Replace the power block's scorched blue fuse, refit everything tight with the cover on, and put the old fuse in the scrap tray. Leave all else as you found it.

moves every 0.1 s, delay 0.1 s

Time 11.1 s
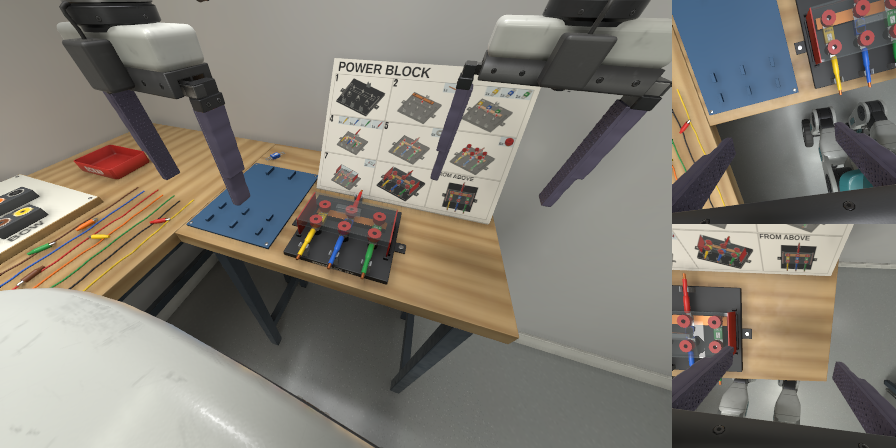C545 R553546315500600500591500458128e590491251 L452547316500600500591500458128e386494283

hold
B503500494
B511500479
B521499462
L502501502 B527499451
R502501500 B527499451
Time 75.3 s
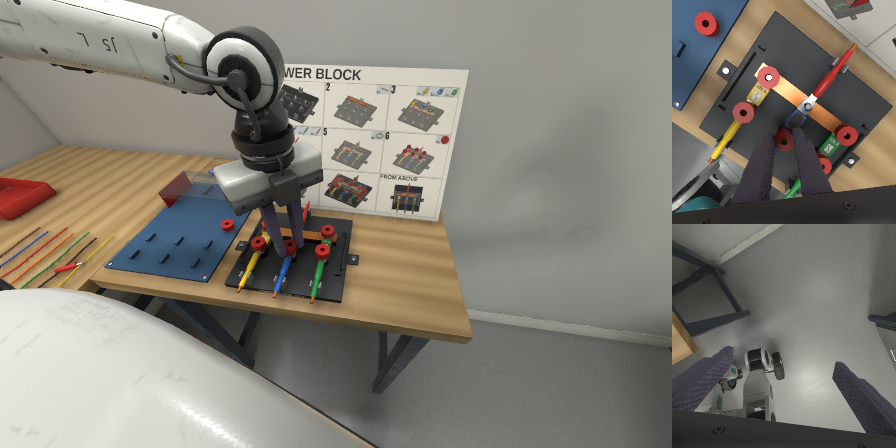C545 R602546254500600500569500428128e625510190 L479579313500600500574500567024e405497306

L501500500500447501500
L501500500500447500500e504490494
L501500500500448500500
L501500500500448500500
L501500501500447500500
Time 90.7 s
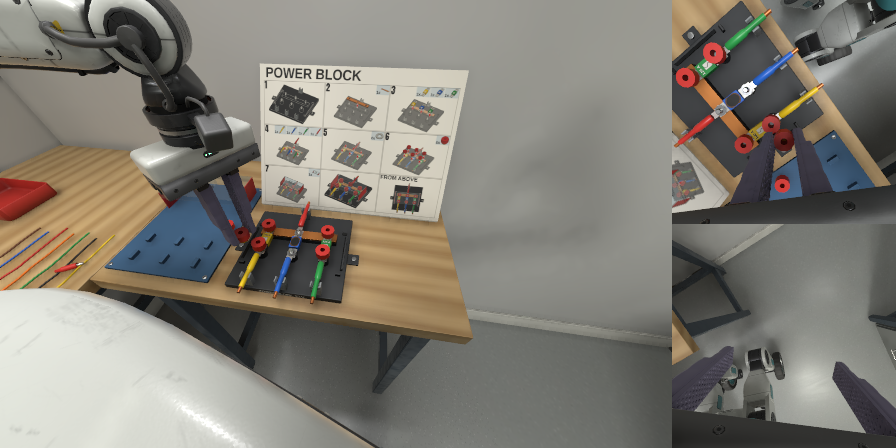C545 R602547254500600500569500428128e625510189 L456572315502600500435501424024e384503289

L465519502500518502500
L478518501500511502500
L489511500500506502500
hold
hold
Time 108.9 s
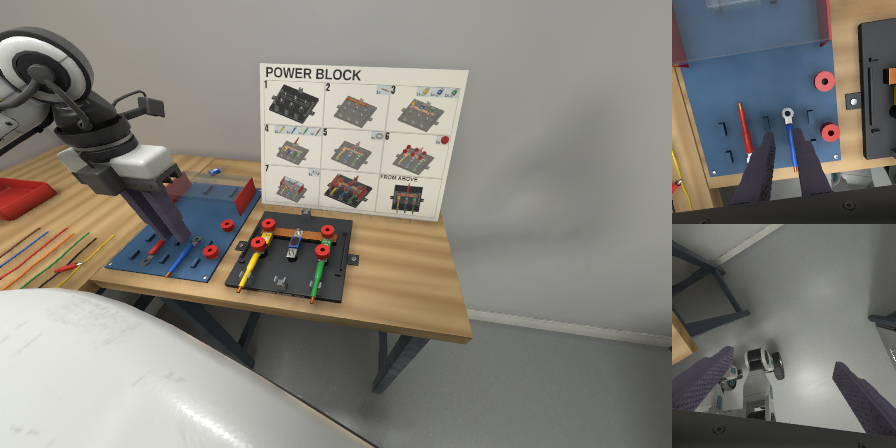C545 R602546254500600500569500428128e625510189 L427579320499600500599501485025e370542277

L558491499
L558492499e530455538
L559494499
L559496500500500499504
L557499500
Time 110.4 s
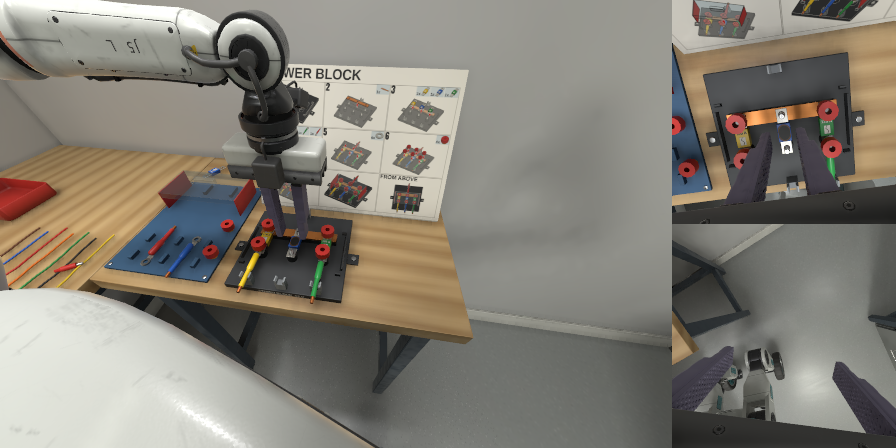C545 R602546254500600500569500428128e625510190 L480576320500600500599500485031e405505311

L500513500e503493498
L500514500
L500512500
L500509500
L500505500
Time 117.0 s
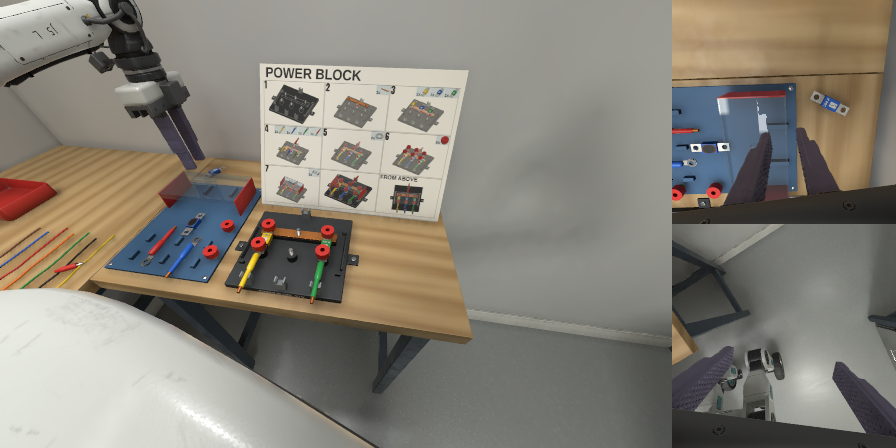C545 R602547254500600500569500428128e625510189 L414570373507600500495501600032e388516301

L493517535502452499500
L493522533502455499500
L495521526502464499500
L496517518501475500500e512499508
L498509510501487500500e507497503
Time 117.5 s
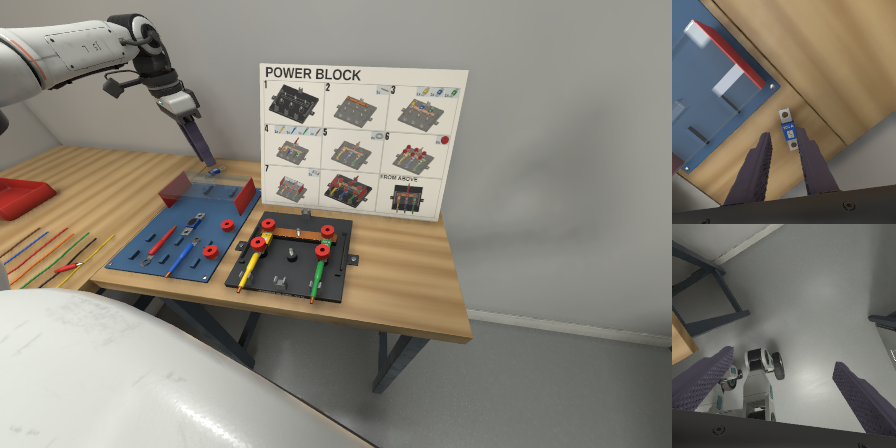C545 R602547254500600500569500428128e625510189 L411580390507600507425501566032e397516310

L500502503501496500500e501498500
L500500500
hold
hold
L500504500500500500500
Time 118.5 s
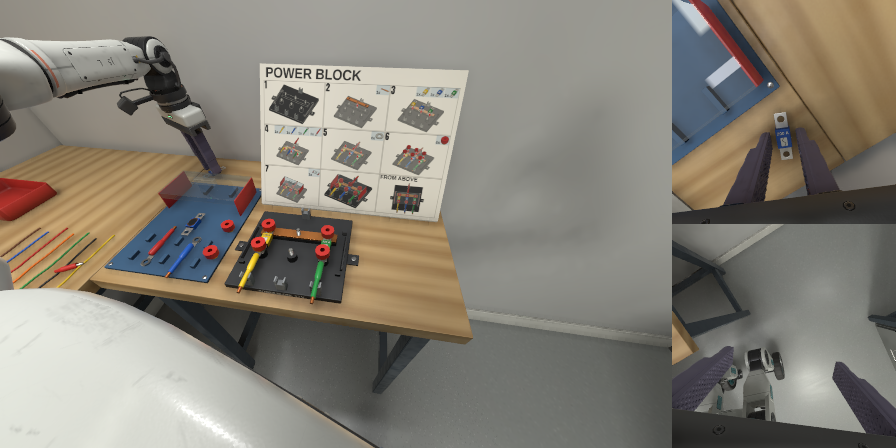C545 R602547254500600500569500428128e625510189 L411588391506600508419500559032e399516311

L500504500
hold
hold
L500500501500500500468
hold
hold
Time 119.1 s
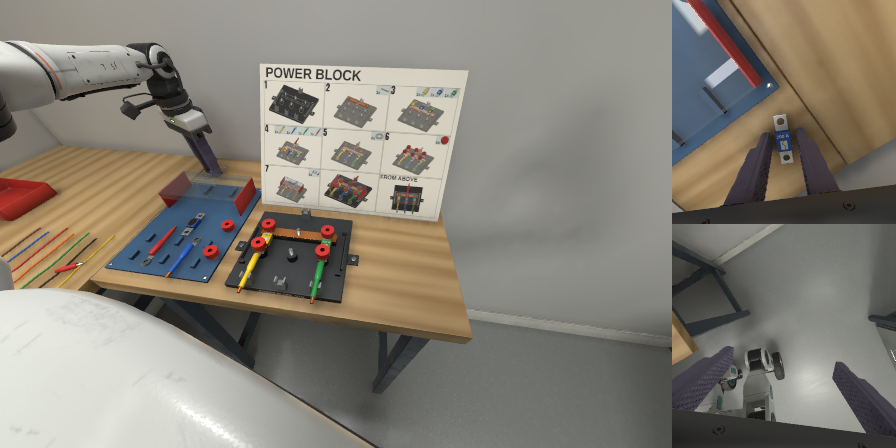C545 R602547254500600500569500428128e625510189 L411589391506600508419500559030e399516311

hold
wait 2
L500498500
L500496500
L500492500
L501488499
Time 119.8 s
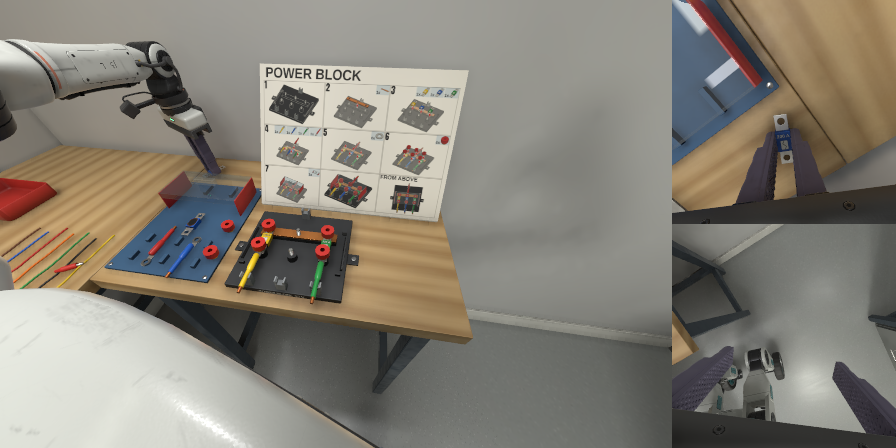C545 R602547254500600500569500428128e625510189 L411588391506600508419500559018e399515311

L504481495500504500500
L508474490500509500500
L516471479500519500500
L526471468500528500500
L531477461499534500500
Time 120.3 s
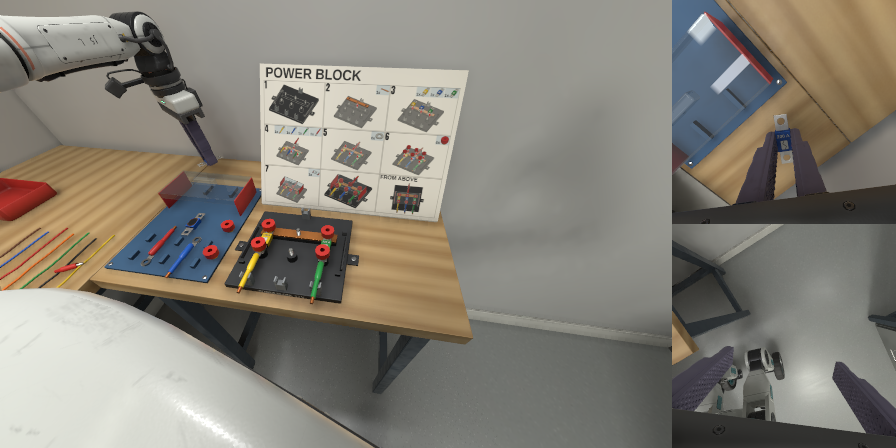C545 R602547254500600500569500428128e625510189 L415577386507599508430500571018e396511307

L534485458499538500500e484503486
L535492456499540499500e485507488
L535496455498540499500e489506491
L536499455498540500500
L536501455499541500500
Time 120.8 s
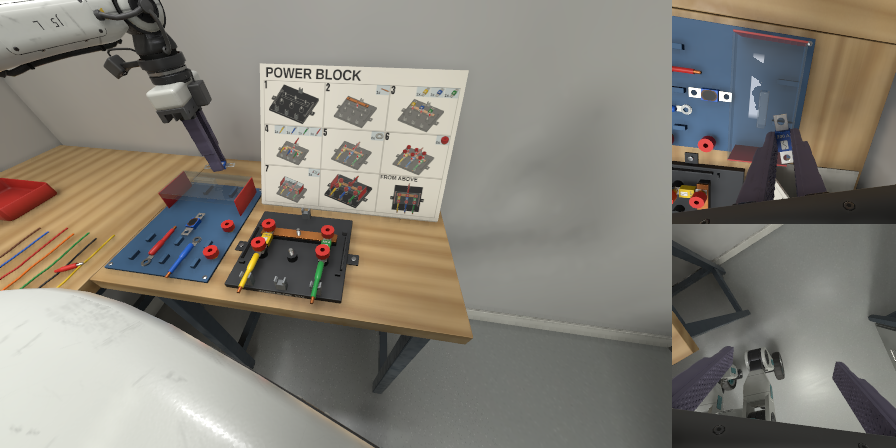C545 R602547254500600500569500428128e625510190 L434569363510600502494499600018e387512299

L538503457499543499500
L540505460498544499500
L542506462498545500500e513491510
L543506463499546499500
L542506464499547499500
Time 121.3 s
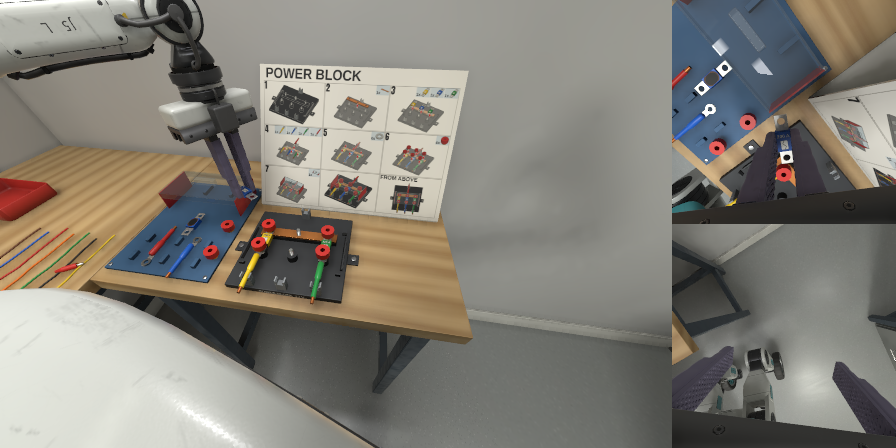C545 R602547254500600500569500428128e625510189 L455570341506600494569500572018e390509301

L542505465499546499500
L540506467499543499500
L535508471499538499500e528491515
L524512480499526499500e520498512
L512516490499513499500e511502508
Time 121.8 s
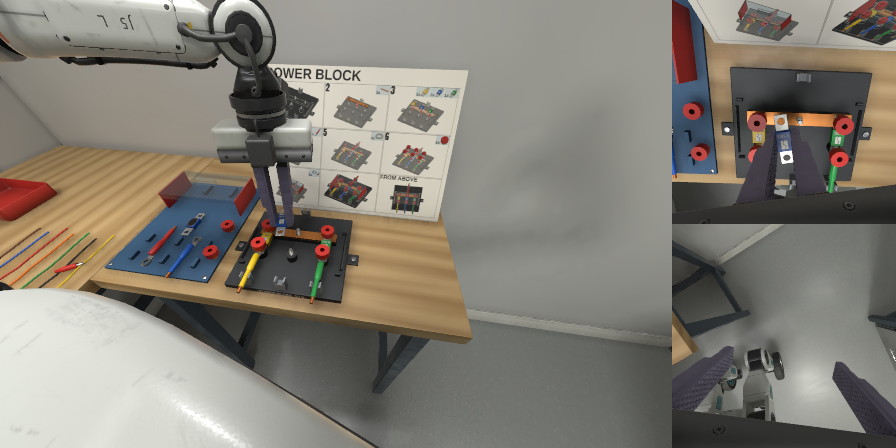C545 R602547254500600500569500428128e625510190 L476574322499600491600501497018e405501308

L504511496e504503504
L502504499500501500500e501502502
Le501501501
hold
hold
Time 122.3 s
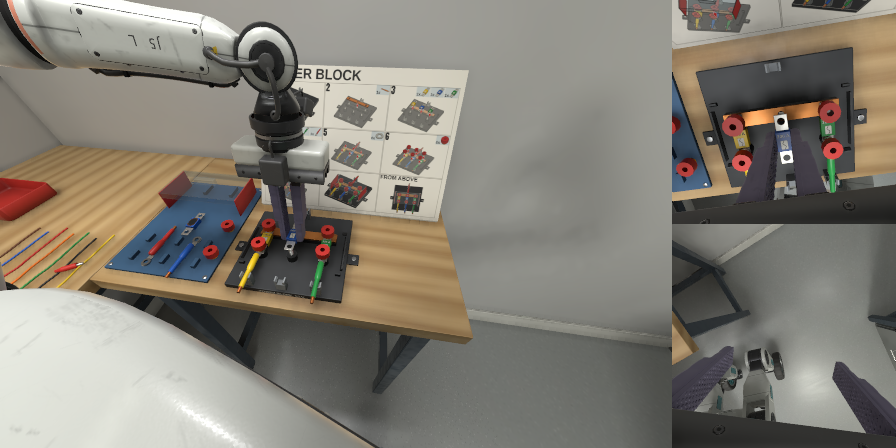C545 R602547254500600500569500428128e625510189 L480578320498599490599500485018e408501311

L500501501
L500502501
L500504500
L500505500
L500506500
L500507500
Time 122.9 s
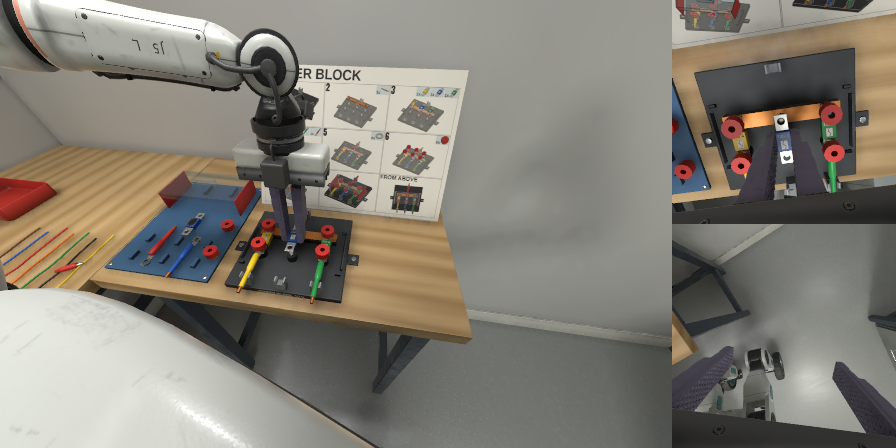C545 R602547254500600500569500428128e625510189 L480580320498599490599500485018e408502311

L500507500
L500507500
L500506500
L500504500
hold
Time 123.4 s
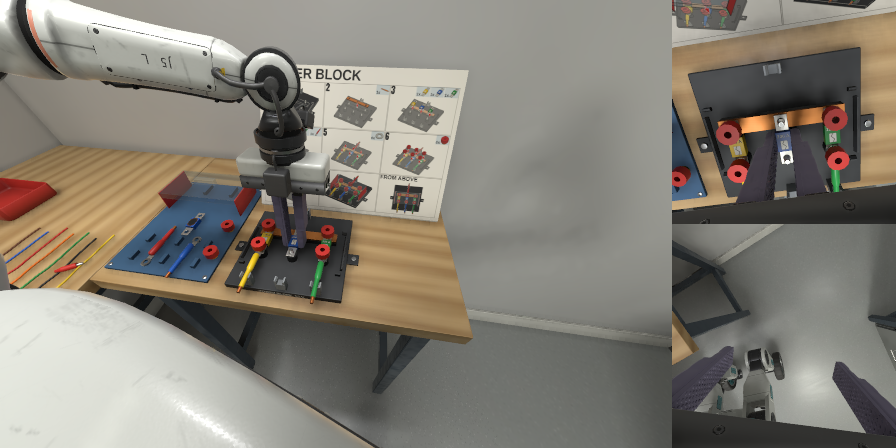C545 R602547254500600500569500428128e625510189 L480583320498599490599500485018e409503312

hold
L500500500500500499514
hold
L500500500500500500500
hold
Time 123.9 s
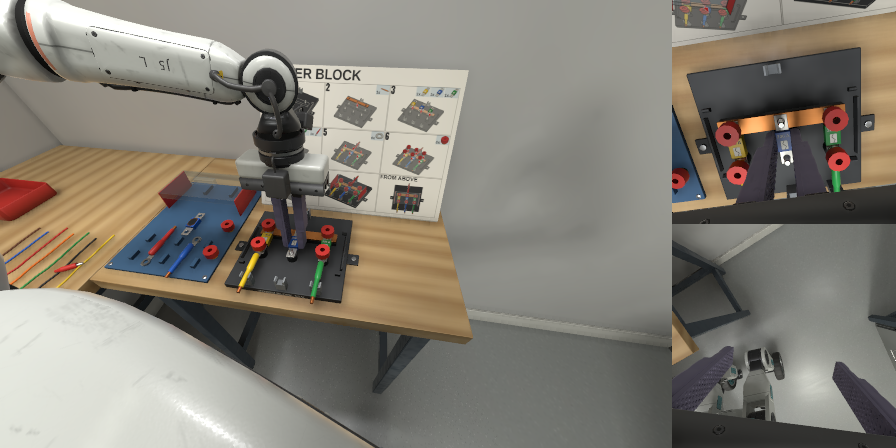C545 R602547254500600500569500428128e625510190 L480584320499600490599499485018e408503312

hold
hold
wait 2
L500498500
L500495500
L500490500
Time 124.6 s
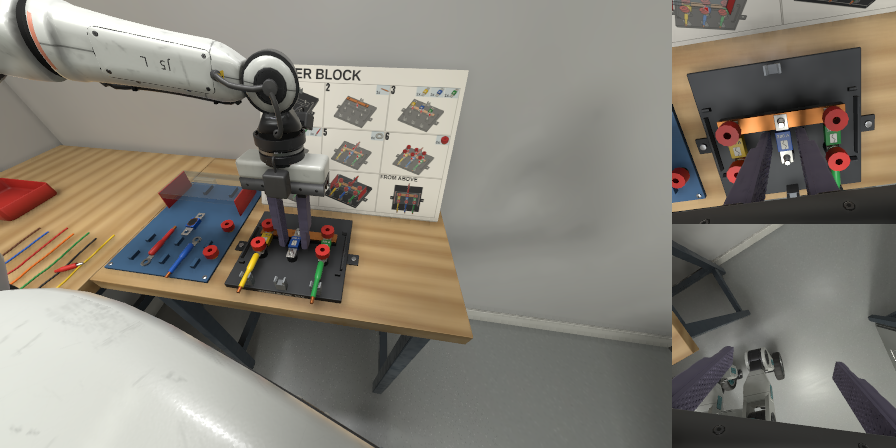C545 R602547254500600500569500428128e625510189 L480584320499600490599500485032e408503312

L499486500
L494482500
L486481500500500500497
L470488500501500500500
L455496500502500500500
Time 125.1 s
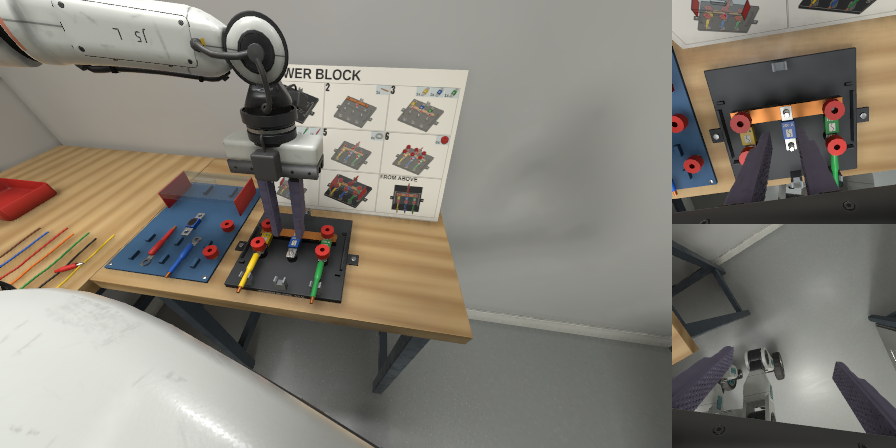C545 R602547254500600500569500428128e625510189 L477575320499600491599500485032e404501309

L446500500502500500500
L443502500502500501500
L443505501502500501497
L444507501502500501494
L445508500502500501500
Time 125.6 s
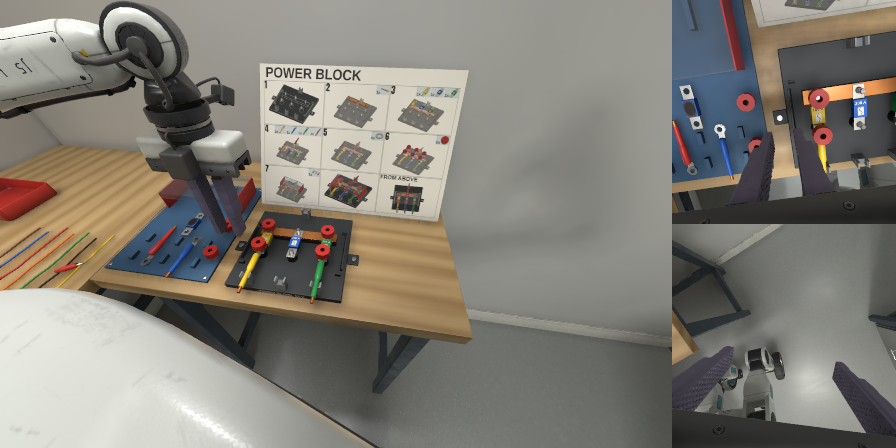C545 R602547254500600500569500428128e625510189 L448575320501600495599499485026e380521294

L448508500502500501500e483553470
L458507501e488530473
L468506500501500502500e492510478
L475504501e492503480
L477503501501500501500e494503482
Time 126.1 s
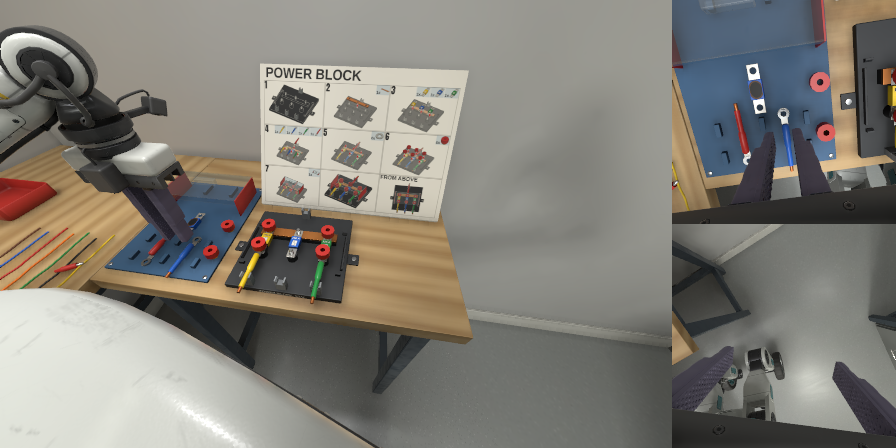C545 R602547254500600500569500428128e625510189 L424579320501600498599498485023e371544278

L477504500501500501497e495503482
L475504500501500501500e495504481
L476503500e495504481
L486502500
L496501500
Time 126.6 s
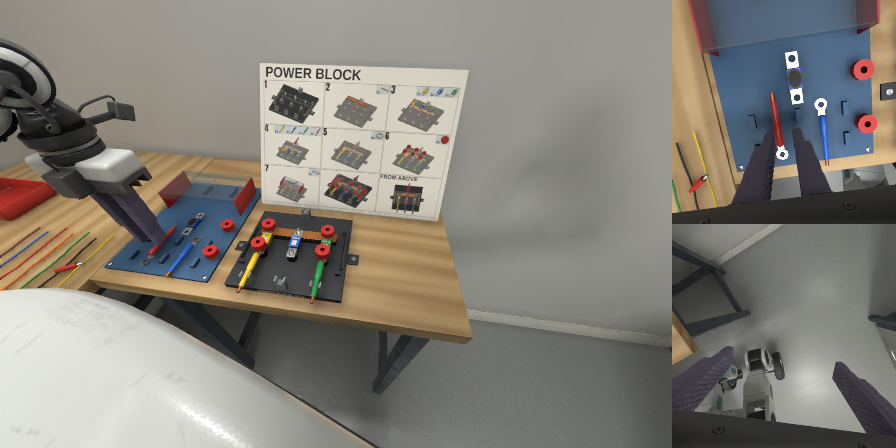C545 R602546254500600500569500428128e625510190 L411581320501600500599499485023e368546267

hold
hold
hold
L500500500501500500500
hold
hold
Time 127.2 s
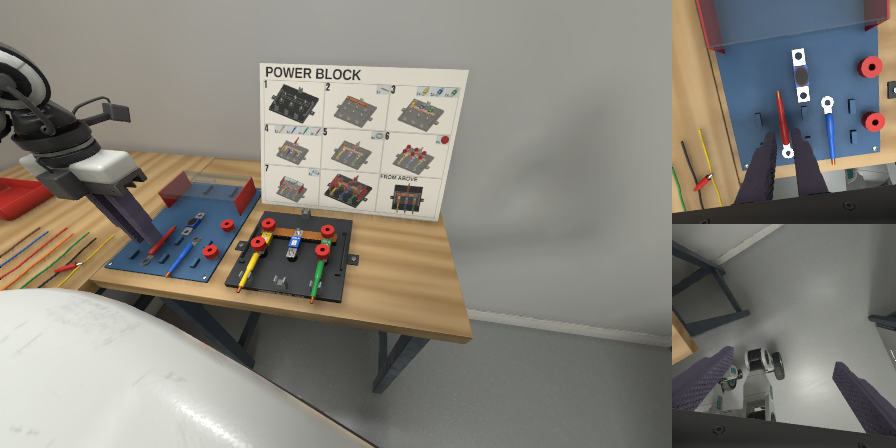C545 R602546254500600500569500428128e625510189 L410581320500600500599500485020e368546266

L500501500
L501507500
L501513500e501508498
L501515500e501509497
L500513500500499500500e501508497
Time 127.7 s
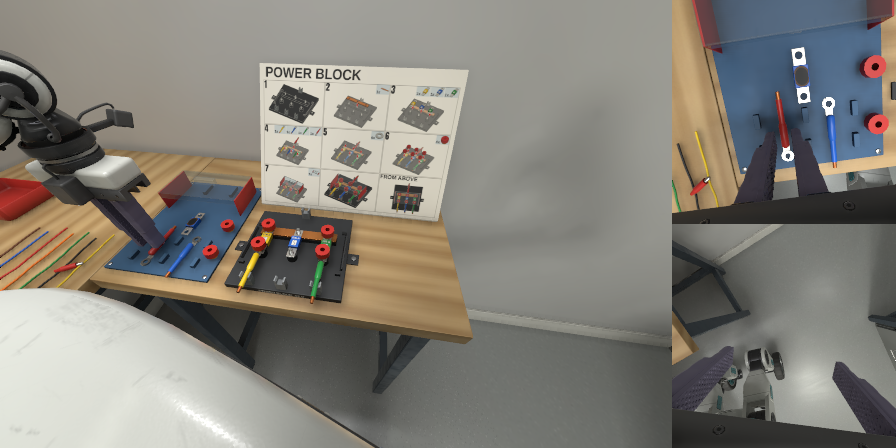C545 R602546254500600500569500428128e625510190 L410584320500600500599500485020e368548266

L500508500
L500503500500500500500
hold
L500500500500500500480
hold
hold
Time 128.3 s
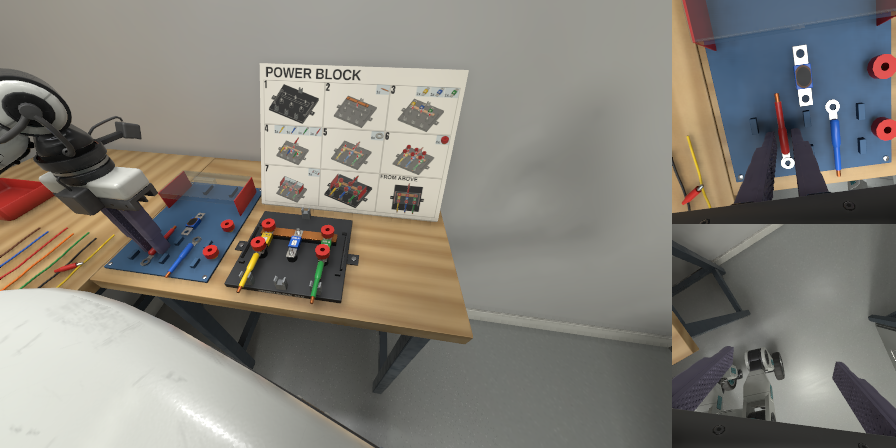C545 R602546254500600500569500428128e625510190 L410588320500600500599500486020e368550265

hold
hold
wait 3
L500498500
L500496500
L500494500
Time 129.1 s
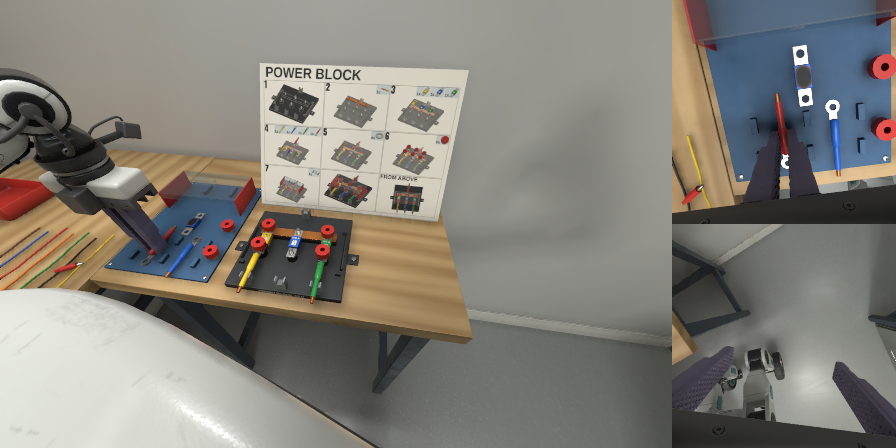C545 R602546254500600500569500428128e625510189 L410588320500600500599500486010e368550265

L500491500
L504487501
L509486502e501489511
L519488504e502488517
L530491506e505485525
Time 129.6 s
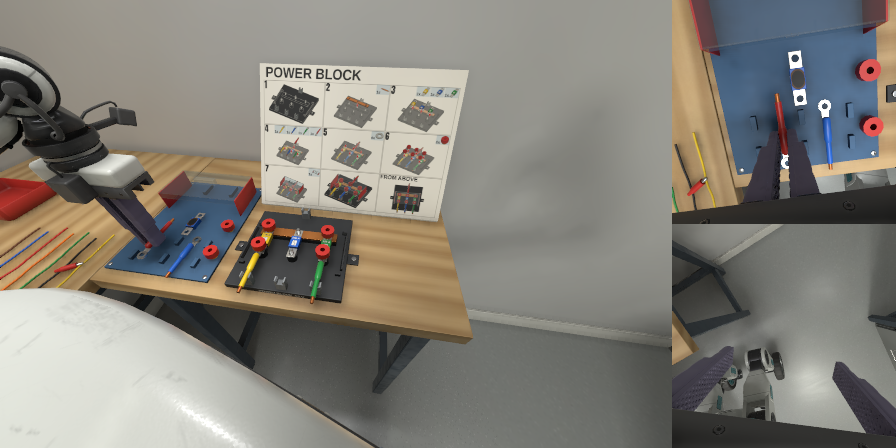C545 R602546254500600500569500428128e625510189 L412582320500600500599500486010e368547268

L540491508e509481533
L547490509e513475537
L550490510
L551491510
L551492510e525459533
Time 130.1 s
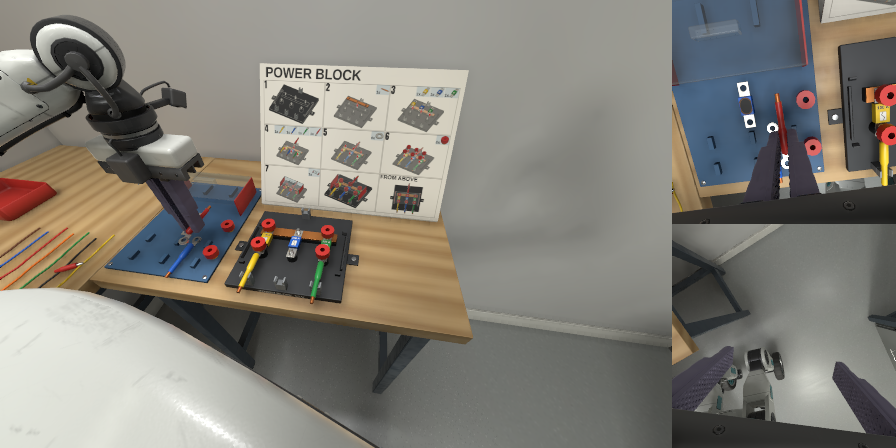C545 R602547254500600500569500428128e625510189 L434577325499600500599501486010e375534287

L552494510
L552495510
L552498510
L550499510
L548500510e540474520
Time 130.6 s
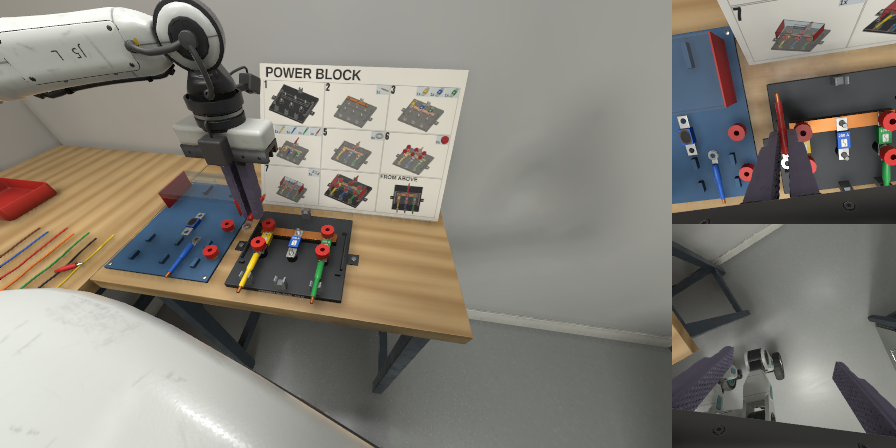C545 R602546254500600500569500428128e625510190 L462574330499600500599501486010e393512305

L539502508e534480514
L529505506
L518510504
L509513503
L503508501
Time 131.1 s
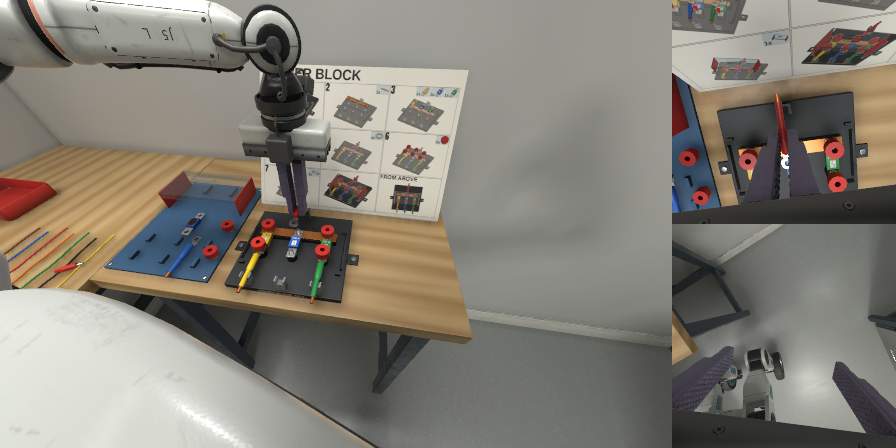C545 R602546254500600500569500428128e625510190 L481576334500600500599500485010e409503313

L500503500
hold
hold
L500500500
L500501500
L500502500
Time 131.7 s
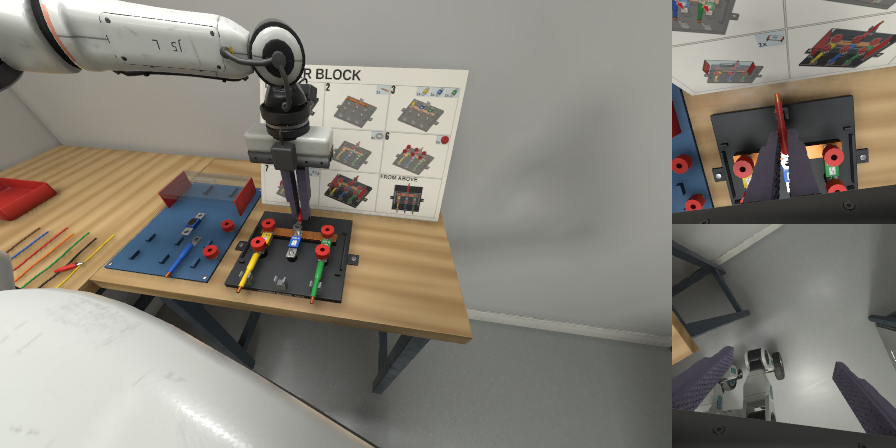C545 R602546254500600500569500428128e625510189 L482579334500600500599500485010e410504313

L500503500
L500504500
L500505500
L500506500
L501506500e502498500
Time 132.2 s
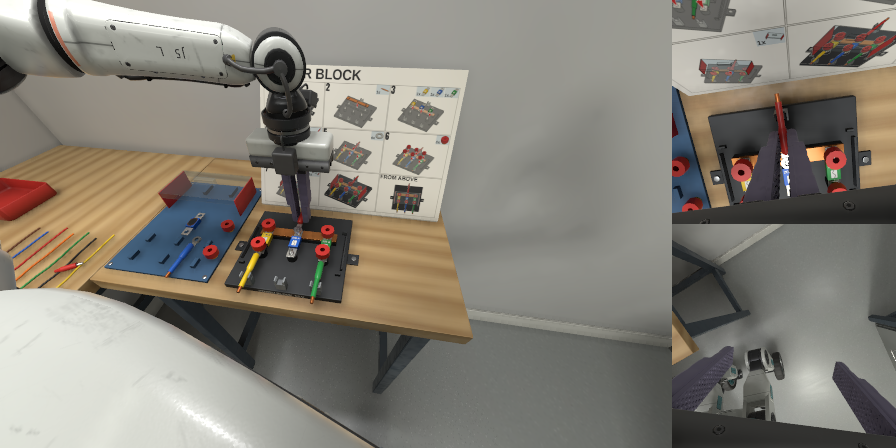C545 R602546254500600500569500428128e625510189 L482581334500600500599500485010e410504313

L501505500e502495499
L500503500e502494498
hold
hold
hold
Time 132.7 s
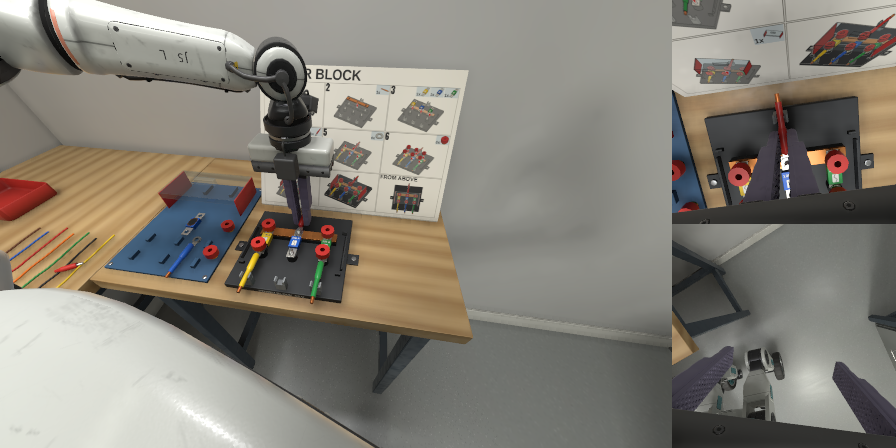C545 R602547254500600500569500428128e625510189 L482583334500600500599500485010e411503313

L500500500500500500510
hold
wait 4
L500499500
L500496500
L500492500
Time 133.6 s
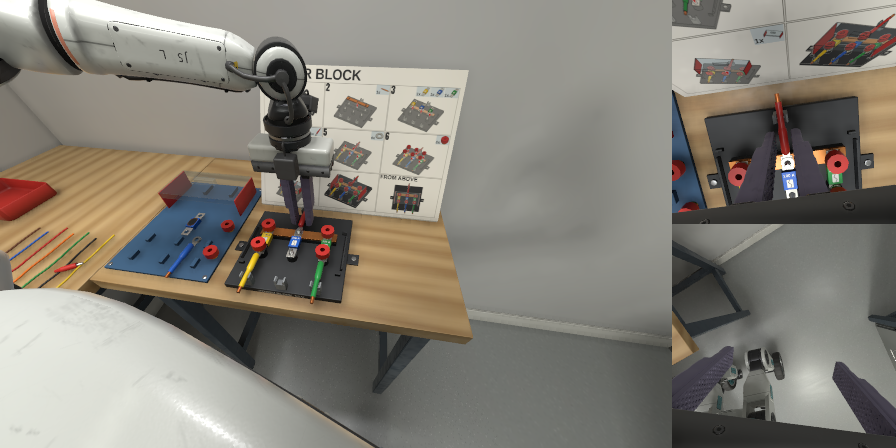C545 R602546254500600500569500428128e625510189 L482583334500600500599500485020e411503313

L499489500
L497485499500496500500
L494483498500490500500
L486487496500478500500
L479495494500467500500
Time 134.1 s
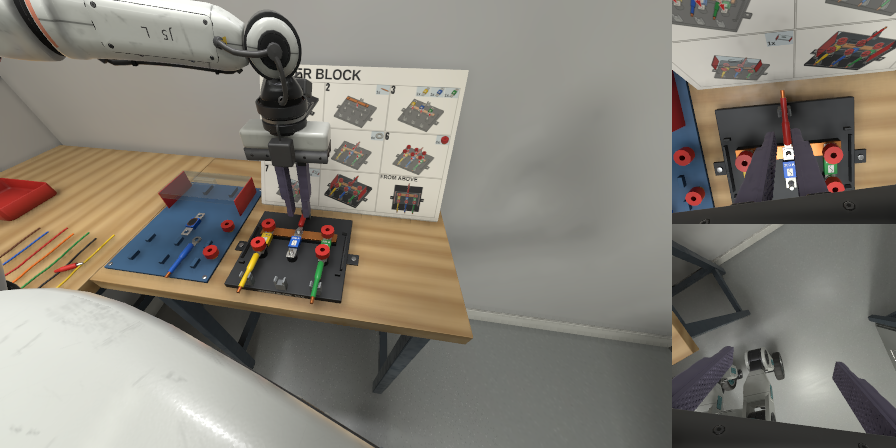C545 R602546254500600500569500428128e625510189 L481576334500600500600500493020e409500311

L474499493499459500500e477504487
L471500492499454501500e474508486
L470500491500452501500e474509484
L470500491500451501500e473511483
L470501491500451500500
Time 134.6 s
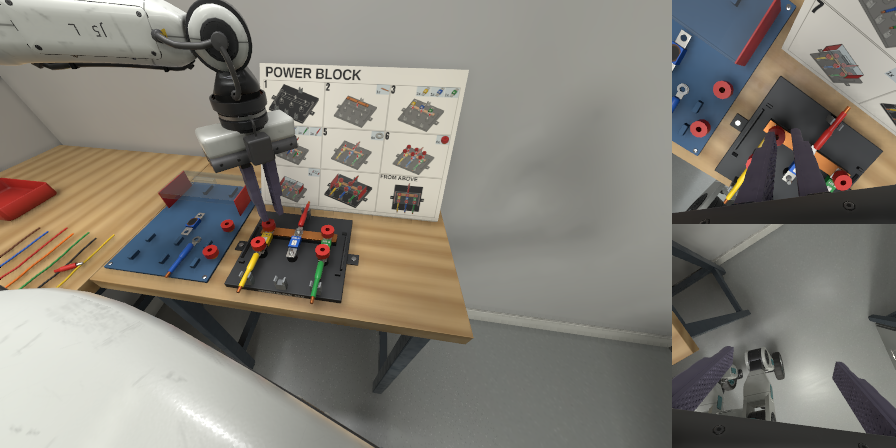C545 R602546254500600500569500428128e625510189 L466574330500600500576500565020e396503303

L470502491500452500500
L471503491499452501500
L471504491499451501500
L470506492500451501500
L470507491500452501500
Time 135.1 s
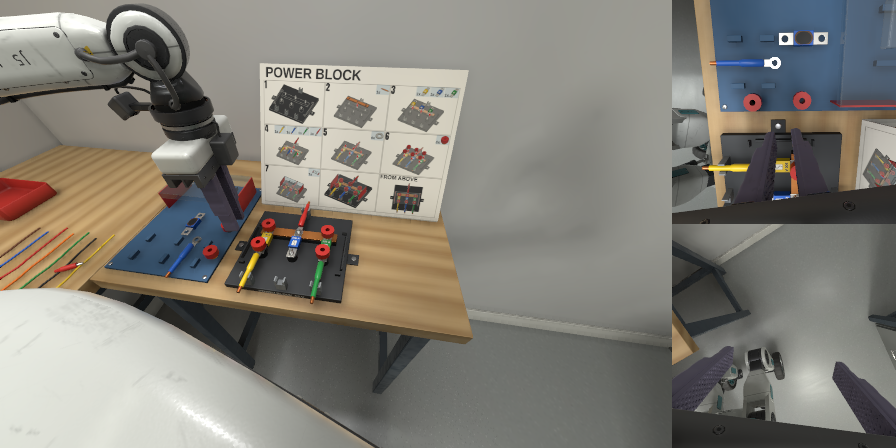C545 R602546254500600500569500428128e625510189 L450575325501600500492500600020e381514293

L470507491500452501500
L471507492500453501500
L475506493499461501500e495544490
L481504495499470501500e496527490
L483504495500473501500e496511487
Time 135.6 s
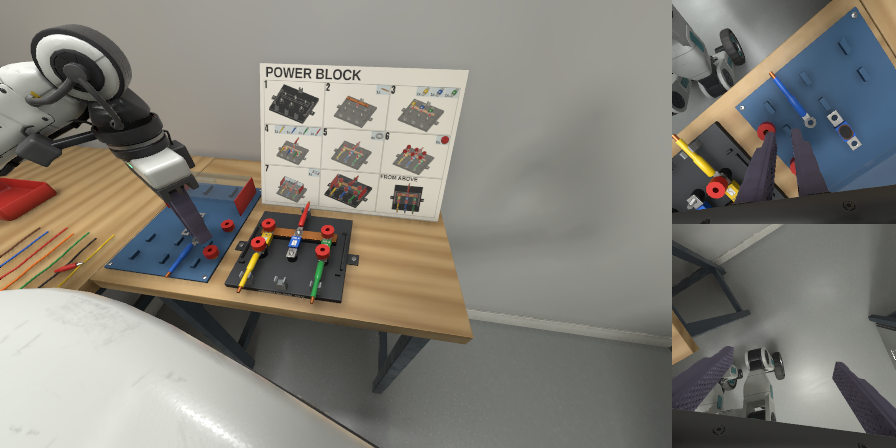C545 R602546254500600500569500428128e625510189 L434579320501600500419501558020e374542286

L484504495500475501500e494503484
L484504496499477501500e494501485
L488503497500482501500e496501489
L495501499500491501500
hold
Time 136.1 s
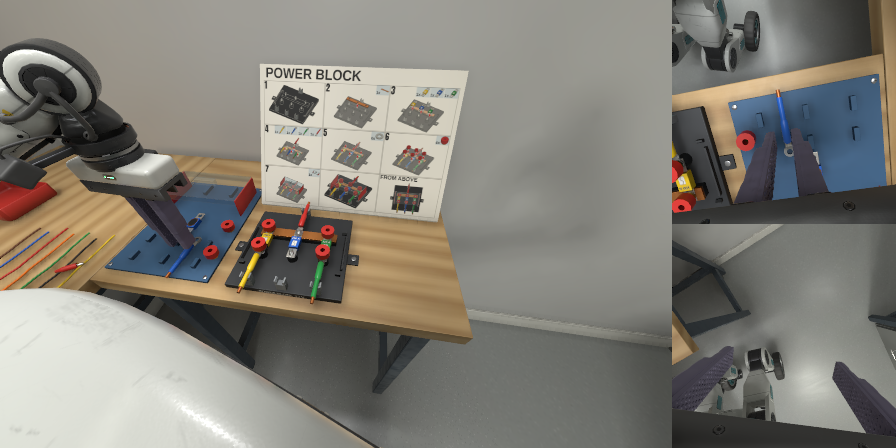C545 R602547254500600500569500428128e625510189 L426581318500600500401500517020e371547278

L500499500
hold
L500503500
L500510500
L500515499
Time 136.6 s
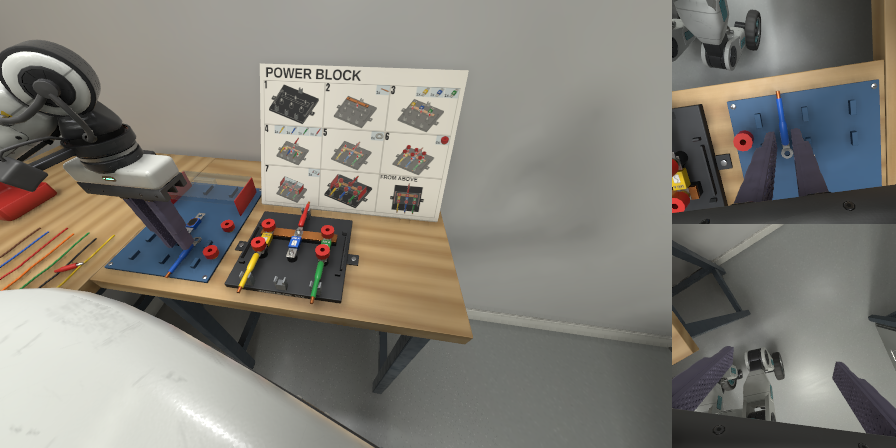C545 R602547254500600500569500428128e625510189 L426582318500600500401500515020e371546278

L500515500
L500511500
L500506500
hold
hold
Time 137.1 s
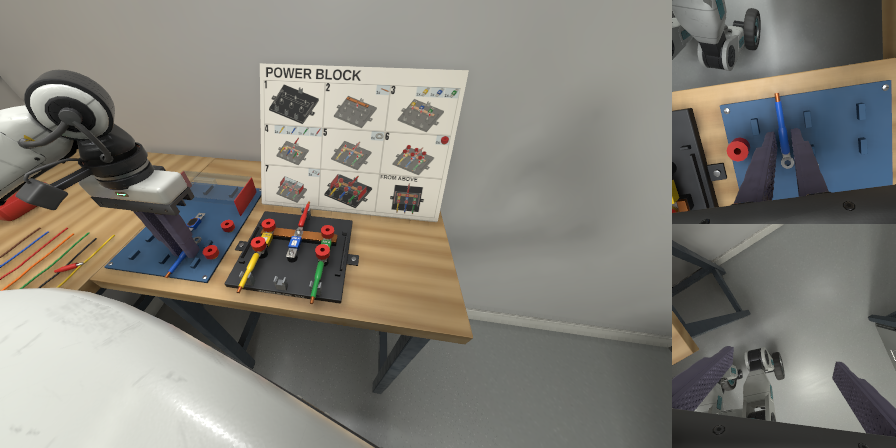C545 R602547254500600500569500428128e625510190 L426588318500600500401500515020e371549275

L500499500500501500480
hold
L500500500
hold
hold
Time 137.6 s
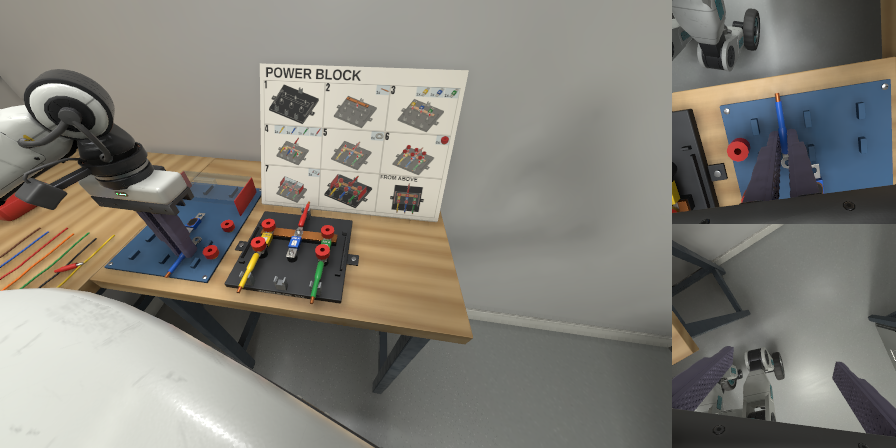C545 R602547254500600500569500428128e625510190 L426588318500600500401500516010e371549275

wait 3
L500499500
L500497500
L500493500
L501490500
L503485499
L507481498
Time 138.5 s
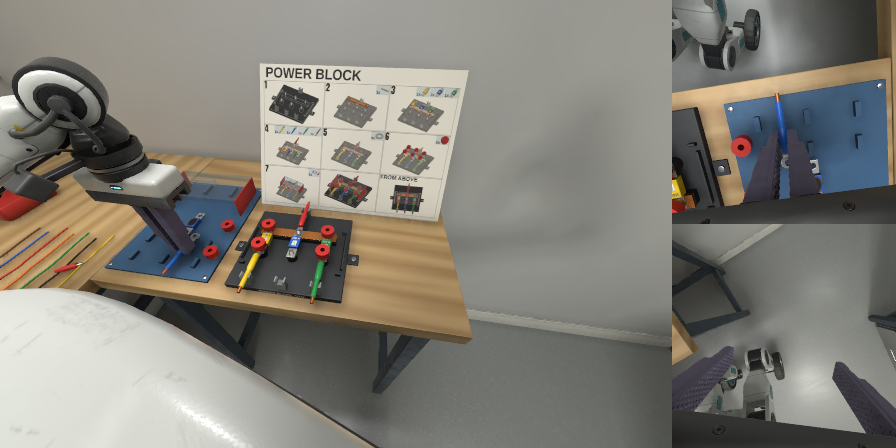C545 R602547254500600500569500428128e625510189 L426584318500600500401500516010e371548276

L519482496
L531485493
L541487490
L549488488
L553492488500499499500
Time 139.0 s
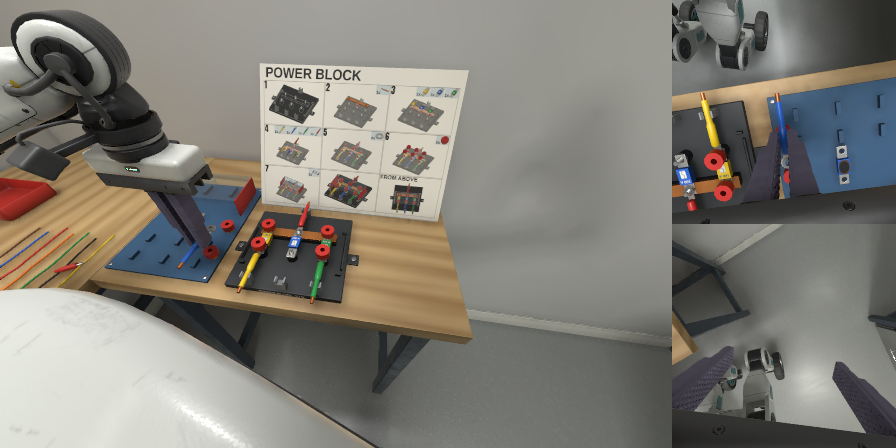C545 R602547254500600500569500428128e625510190 L442575314499600500401499516010e374534287

L554496487e531456531
L553499487
L550500488
L542502490
L533504492
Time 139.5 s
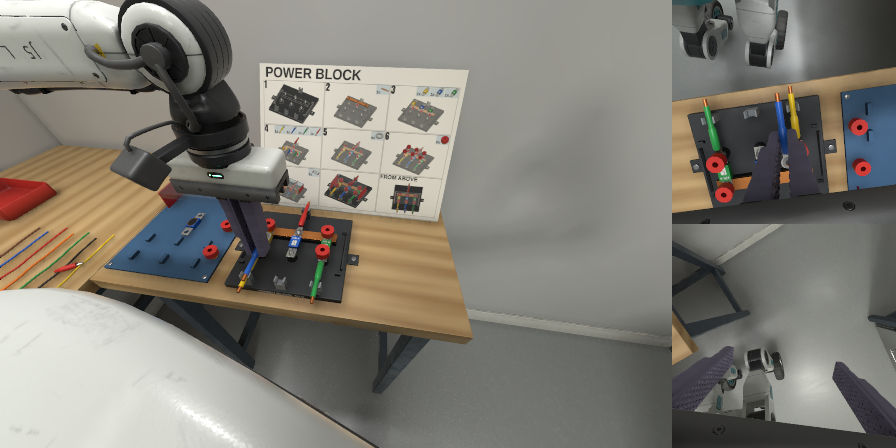C545 R602546254500600500569500428128e625510190 L470574307499600500401499515010e393508303

L520509496
L510513498
L504509499
hold
hold
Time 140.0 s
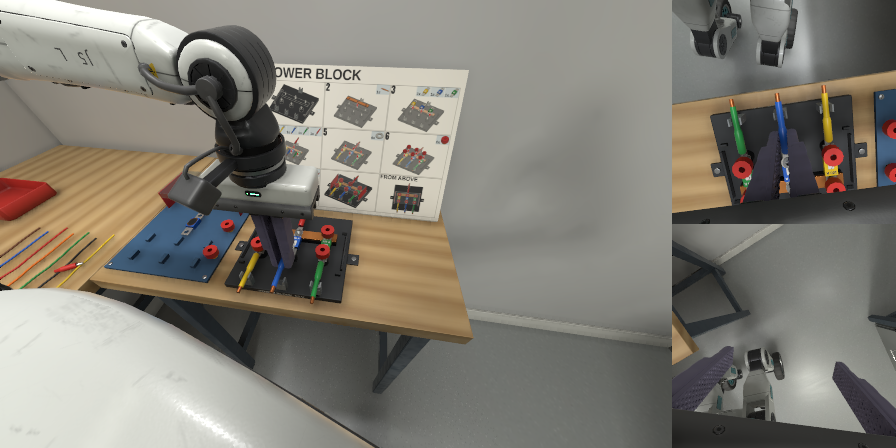C545 R602546254500600500569500428128e625510190 L478578305500600500401500515010e403503308

L500501500
L501502500
L501503500
L500503500
L500504500
L500505500e500505503
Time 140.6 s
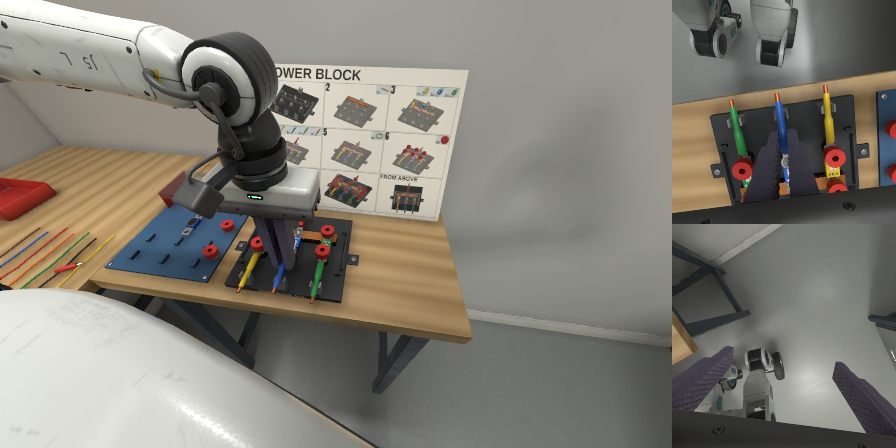C545 R602546254500600500569500428128e625510189 L478579305500600500401500515010e403503309

L500506500
L500506500
L500504500
L500502500
L500501500
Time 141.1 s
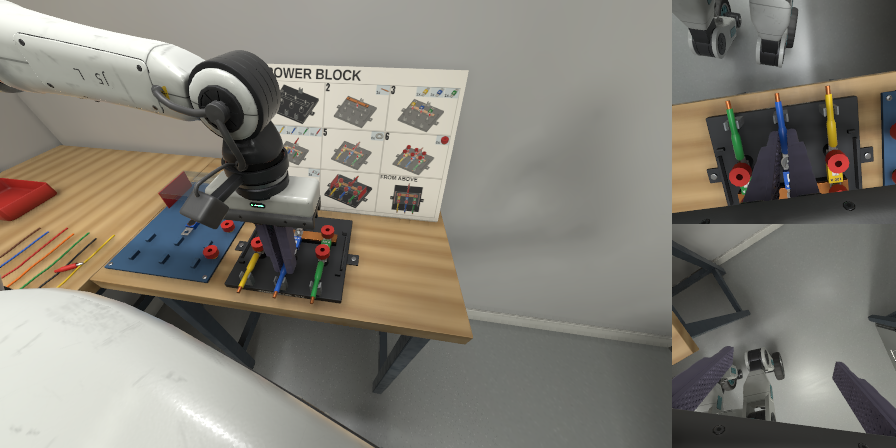C545 R602547254500600500569500428128e625510189 L478582305500600500401500515010e403505310

hold
hold
L500501500500500500510
hold
hold
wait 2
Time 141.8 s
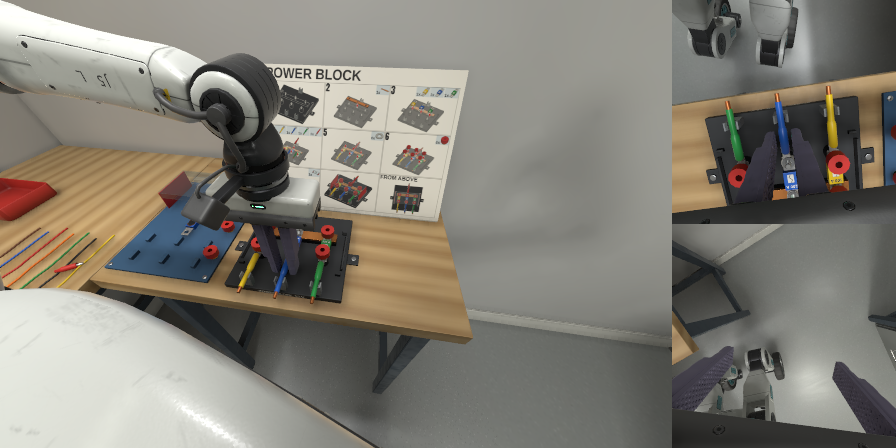C545 R602547254500600500569500428128e625510189 L478583305500600500401500515020e403505310

hold
L500498500
L500496500
L500493501
L500490501
L496485501500498500500
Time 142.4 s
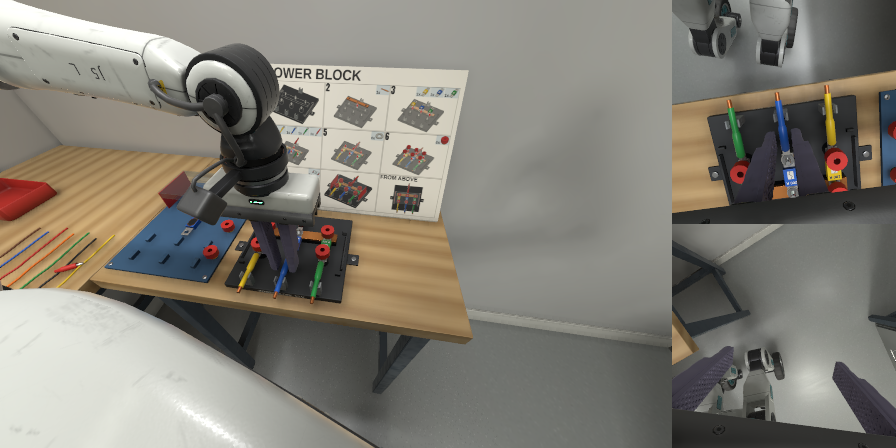C545 R602547254500600500569500428128e625510189 L478580305500600500401500515020e403504309

L489482502500494500505
L475487506500487500500
L463495511500480500509e464525482
L454499513500475500500e460537478
L450501513500473501504
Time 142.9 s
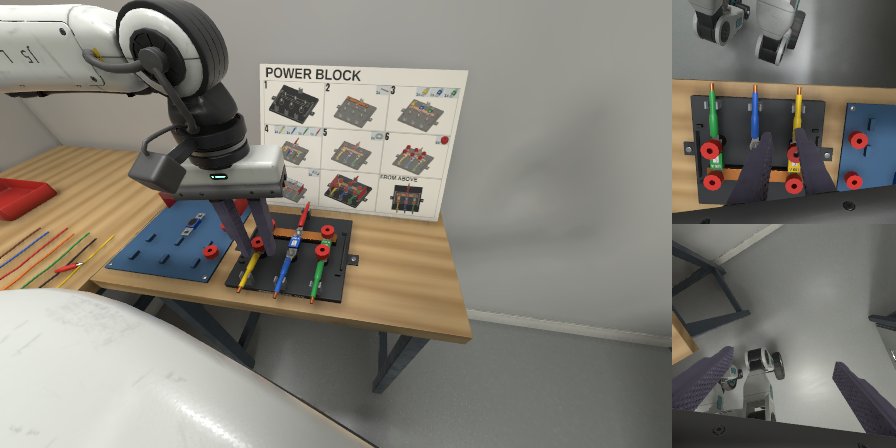C545 R602547254500600500569500428128e625510189 L465574309501600500400501491029e392509303

L450505513500473501500
L453509513500474501500
L463512510500480502500
L476512507500487502500
L488508504500494501500
